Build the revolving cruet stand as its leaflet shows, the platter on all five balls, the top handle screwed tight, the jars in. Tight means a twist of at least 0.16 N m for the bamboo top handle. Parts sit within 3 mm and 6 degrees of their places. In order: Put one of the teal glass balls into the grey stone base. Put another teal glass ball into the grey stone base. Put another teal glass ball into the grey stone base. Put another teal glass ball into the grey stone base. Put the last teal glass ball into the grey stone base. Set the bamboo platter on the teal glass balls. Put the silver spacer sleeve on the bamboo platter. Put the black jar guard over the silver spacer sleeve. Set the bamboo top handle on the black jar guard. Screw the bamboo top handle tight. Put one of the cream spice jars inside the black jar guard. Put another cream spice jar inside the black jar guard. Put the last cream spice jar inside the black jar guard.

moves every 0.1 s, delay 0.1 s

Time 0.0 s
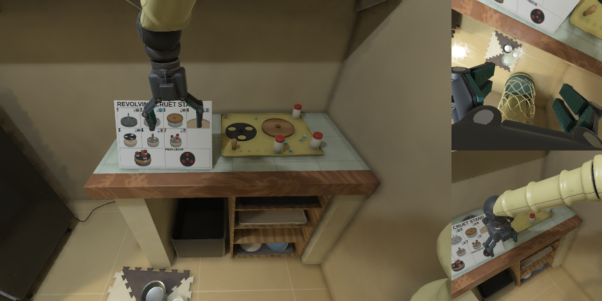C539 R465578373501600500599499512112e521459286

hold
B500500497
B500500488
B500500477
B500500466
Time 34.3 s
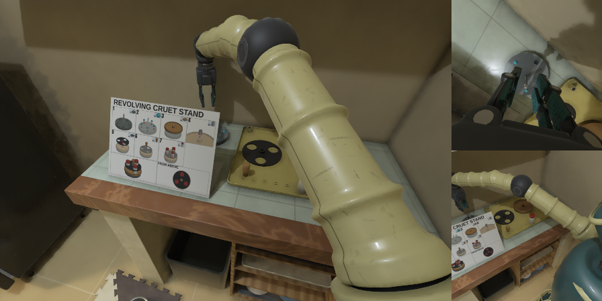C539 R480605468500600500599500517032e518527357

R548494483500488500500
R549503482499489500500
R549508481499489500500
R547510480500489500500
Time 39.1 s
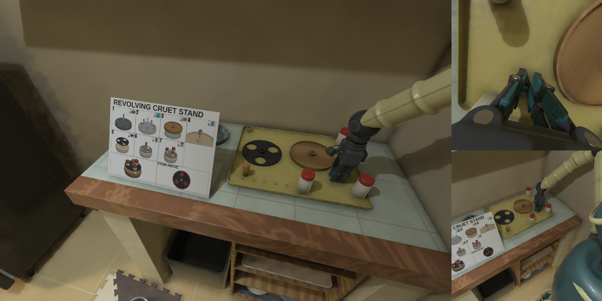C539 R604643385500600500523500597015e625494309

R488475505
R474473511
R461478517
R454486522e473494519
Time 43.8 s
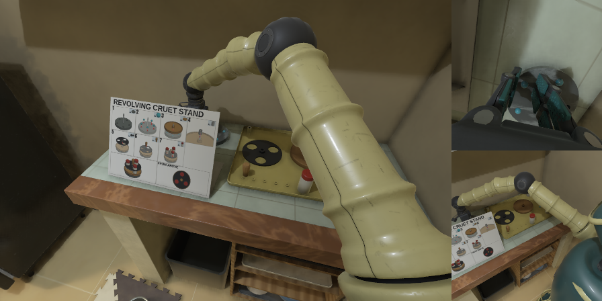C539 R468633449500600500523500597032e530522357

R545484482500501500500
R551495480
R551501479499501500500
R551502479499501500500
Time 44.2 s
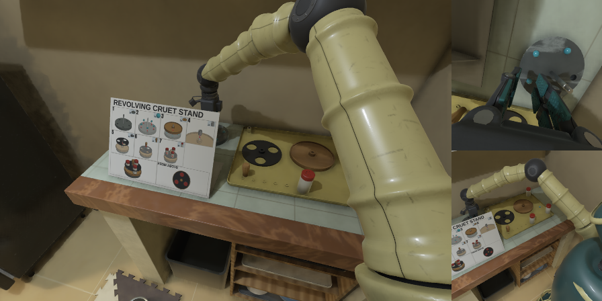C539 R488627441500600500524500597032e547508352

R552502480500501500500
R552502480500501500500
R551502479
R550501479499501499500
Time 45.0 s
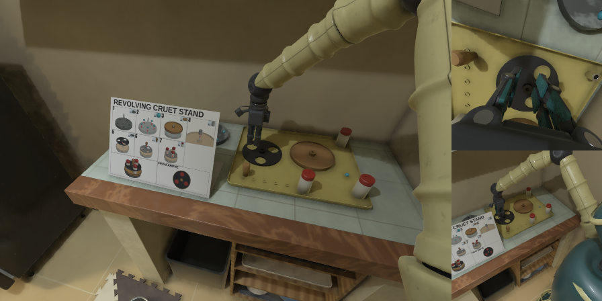C539 R531629424500600500527500596032e576496341

R550502479
R551502479
R552502480499501500500
R552502480
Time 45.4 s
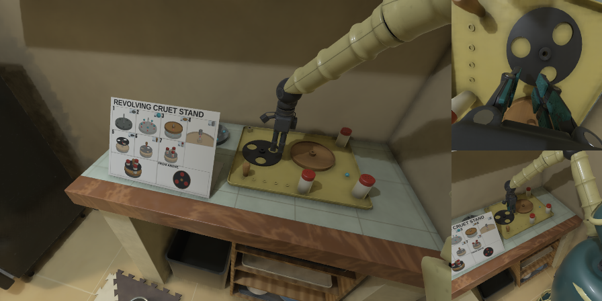C539 R557630414500600500529500596032e595492330

R551502480500501499500
R550501479500501499500e534498477
R550501479
R552502480500501500500
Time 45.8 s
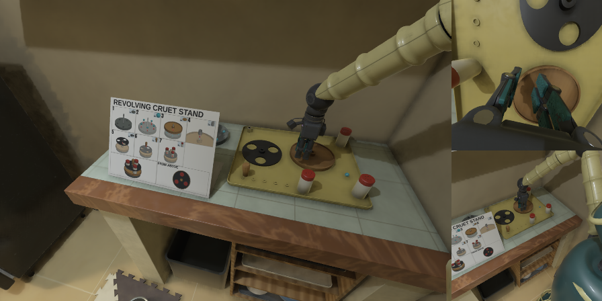C539 R580631404500600500530500595032e611491319

R551502480
R549502480500501499500
R544502482
R537503485499501499500
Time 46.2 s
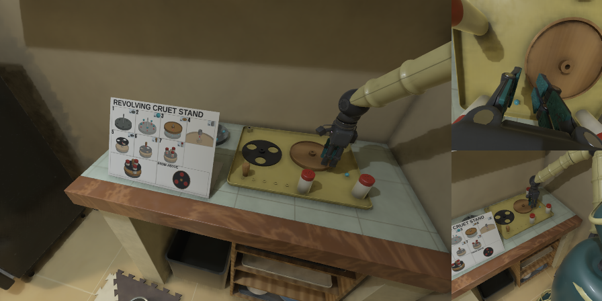C539 R602632395499600501532500595032e624492308

R527506489
R516510494e510506497
R508509497
R502504499
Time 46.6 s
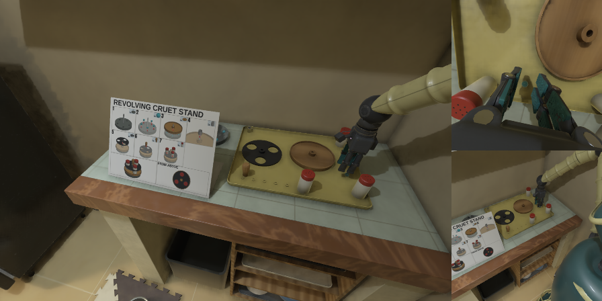C539 R613635391499600500532500595032e629494306

hold
hold
hold
hold
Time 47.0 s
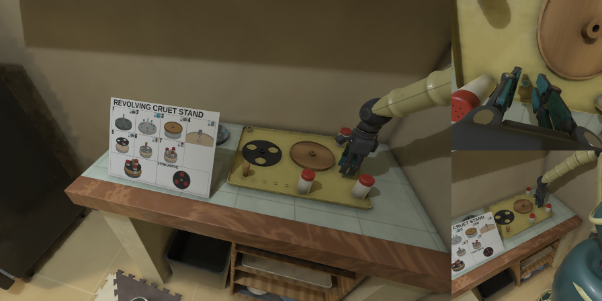C539 R613636391500600500532500595032e629494306

hold
R499499501
hold
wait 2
R499507500500506500500
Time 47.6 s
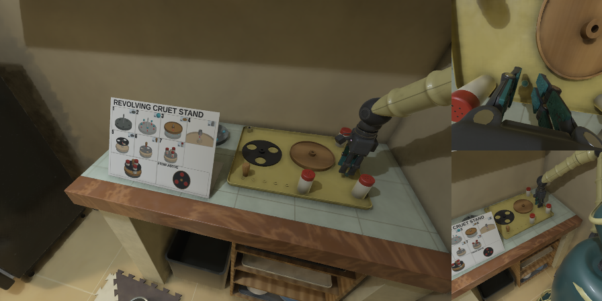C539 R613636391500600500532500595032e629494306

R499515501500511500500
R499516501500508500500
R500512500
R500507499
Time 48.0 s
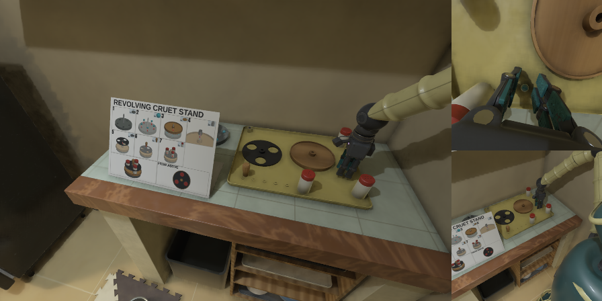C539 R613641392500600500542500591032e627495310

hold
hold
R499499500500500500480
R500499499
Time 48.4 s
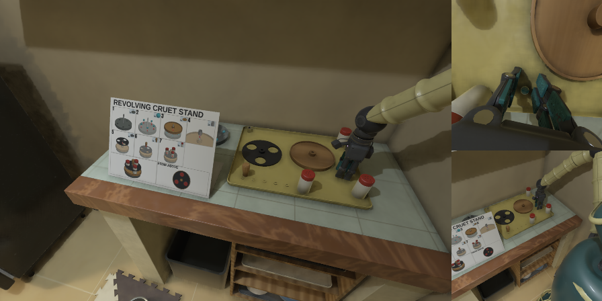C539 R613643392500600500542500591032e627496311

hold
hold
hold
hold
R498486501500500500496
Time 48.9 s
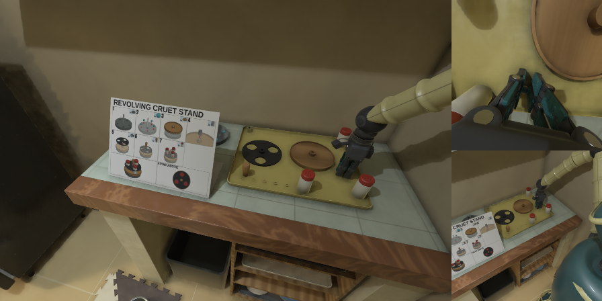C539 R613643392500600500542500591015e627496311

R495471503
R486461507
R476461513
R466474521e481491509
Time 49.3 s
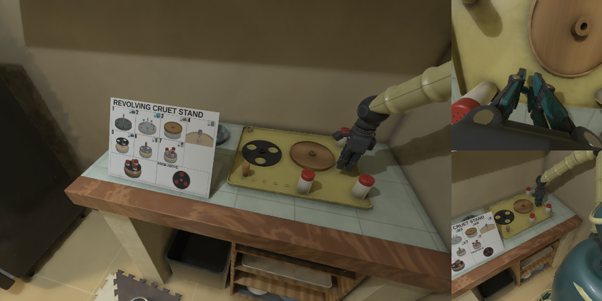C539 R609630394500600500543500591015e623490307

R459488527e477499521
R455498529e472502528
R454502529e471505529
R453502529e471506529
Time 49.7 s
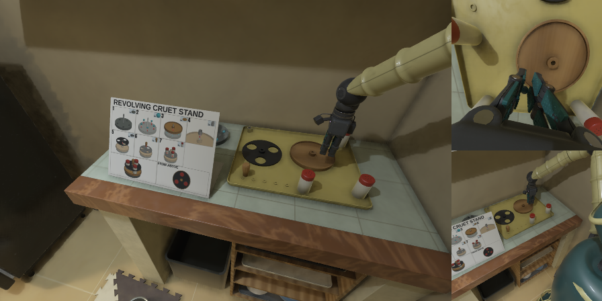C539 R591625406500600499542501591015e610490318

R454502528e471507528
R454502529e470508527
R454503529e469510527
R454503529e469511526
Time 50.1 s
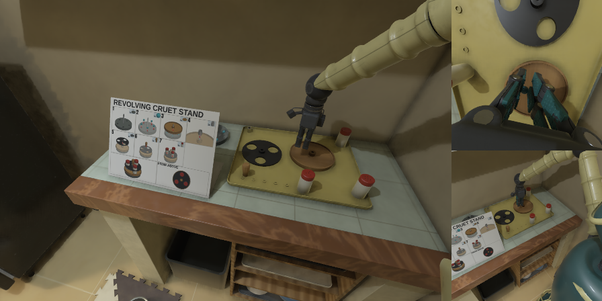C539 R573626417500600499542501591015e600492328

R454503528e469512525
R454502528e468513524
R455502529e468515523
R455502529e467517522
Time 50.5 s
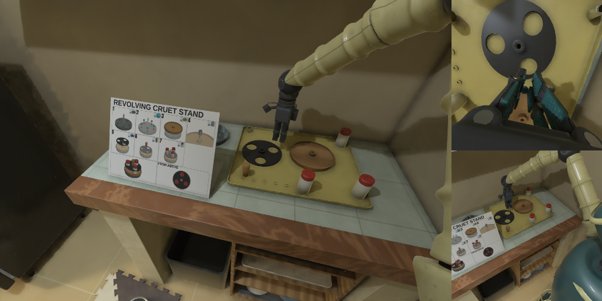C539 R553628430500600499542501591015e586498339

R454503529e467518521
R454502529e466519521
R455502529e466521520
R455503528e465523519
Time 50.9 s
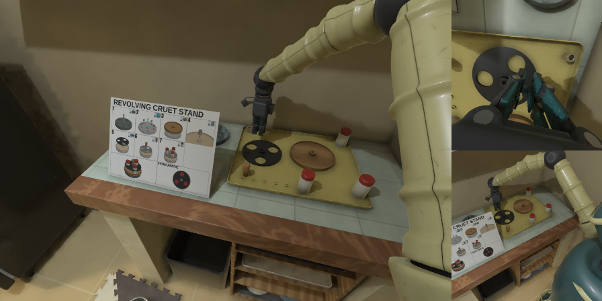C539 R530629445500600499542501591015e567508351

R455503528e464525518
R455502529e465527517
R455503529e464531517
R455503529e462534516
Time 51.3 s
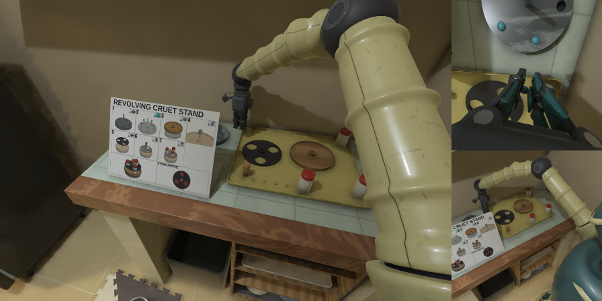C539 R513630456500600499542501591015e555517357

R456504529e461539516
R457505528501500499500e461543513
R460508525
R466512521
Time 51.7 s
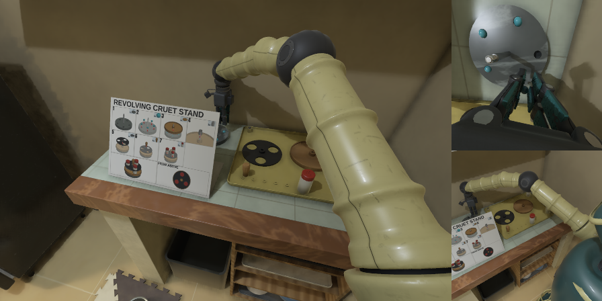C539 R490632470501600499542501591015e533541366

R475515517
R486516511
R494515505
R498509501
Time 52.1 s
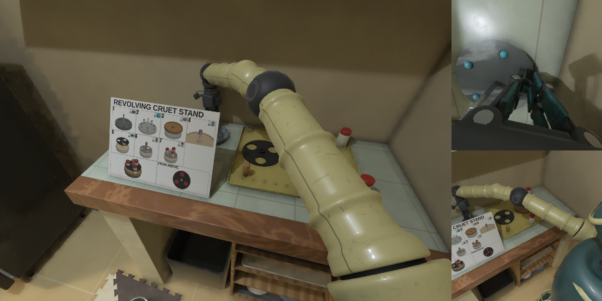C539 R481639476501600499542500591015e524556367

hold
hold
hold
hold
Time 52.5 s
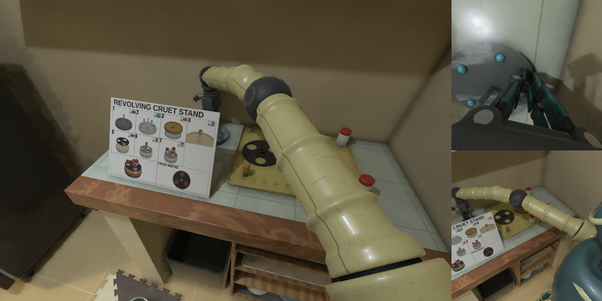C539 R480640477501600500542500591015e524556367

R500500500
R500500500500500500514
R500500500500500500511
hold
hold
